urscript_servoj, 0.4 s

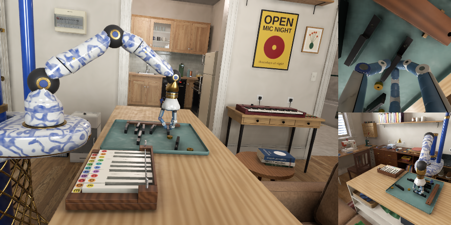R joints -20 46 -9 79 8 55 14, 596 138 895, 0 -1 -100, 100 -8 0, 11, tips 0 -17 146, 10 7 145, -9 6 146. Torso joints 529. Base. Camera 431 -933 1209, 14 97 -22, 99 -13 8
servoj([-0.3578, 0.8096, -0.1636, 1.3800, 0.1371, 0.9637, 0.2435])
rq_move(235)
set_thumb([0.000, -0.017, 0.146])
set_index([0.010, 0.007, 0.145])
set_middle([-0.009, 0.006, 0.146])
set_torso([0.529])
set_base([0.000, 0.000, 0.0000])

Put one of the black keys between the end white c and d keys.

servoj([-0.3596, 0.7691, -0.1674, 1.3657, 0.1299, 1.0178, 0.2480])
rq_move(255)
set_thumb([0.000, -0.012, 0.144])
set_index([0.009, 0.004, 0.144])
set_middle([-0.005, 0.001, 0.144])
set_base([0.000, 0.000, 0.0003])
